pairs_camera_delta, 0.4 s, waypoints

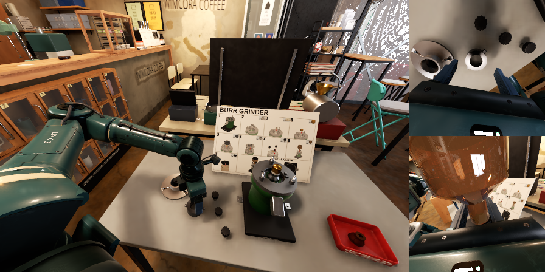R 479 83 253, -78 -36 51, 63 -45 64, 42. L -34 210 493, 1 83 56, 35 53 -78, 84. Base. Head 29 35. Camera 526, 0 -82 -57

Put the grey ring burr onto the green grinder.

R: position x=+0 y=-1 z=-1 rotation rx=+0.2 ry=+0.1 rz=+0.2 grip=-10 | L: position x=-1 y=+13 z=+9 rotation rx=+0.0 ry=-0.1 rz=-0.1 | base forward=+0 left=+0 turn_left=+0.0 | head pan=-0.8 tilt=-0.8
